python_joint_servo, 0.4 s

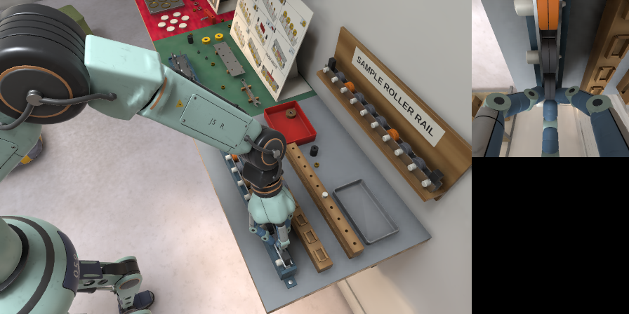R joints 9 38 93 -32 42 48, 520 -177 82, 1 -38 -92, 85 -49 21, 7, tips 0 -15 146, 10 7 146, -6 4 144. Torso joints 272. Base. Camera 363 -402 778, 19 55 -81, 92 -39 -5
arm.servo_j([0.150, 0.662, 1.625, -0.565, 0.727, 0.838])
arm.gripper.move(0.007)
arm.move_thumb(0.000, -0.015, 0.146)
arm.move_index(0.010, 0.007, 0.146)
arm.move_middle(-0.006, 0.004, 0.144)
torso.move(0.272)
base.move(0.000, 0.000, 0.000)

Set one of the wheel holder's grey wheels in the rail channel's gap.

arm.servo_j([0.150, 0.666, 1.621, -0.564, 0.729, 0.837])
arm.gripper.move(0.009)
arm.move_thumb(0.000, -0.017, 0.146)
arm.move_index(0.012, 0.009, 0.146)
arm.move_middle(-0.008, 0.005, 0.144)
